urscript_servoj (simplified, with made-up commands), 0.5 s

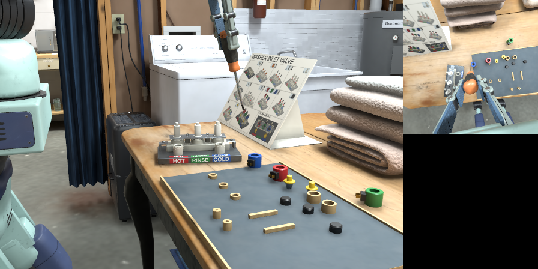R joints 38 42 86 104 125 -70 -130, 509 159 1089, 23 1 -97, 18 -98 3, 32. Torso joints 374. Camera 160 -765 1112, 28 93 -25, 96 -29 0
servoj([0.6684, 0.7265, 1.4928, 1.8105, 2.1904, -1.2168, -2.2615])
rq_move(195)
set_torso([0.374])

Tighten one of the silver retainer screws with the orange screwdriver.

servoj([0.3057, 0.8551, 1.4612, 1.6345, 2.2279, -1.4193, -2.5212])
rq_move(255)
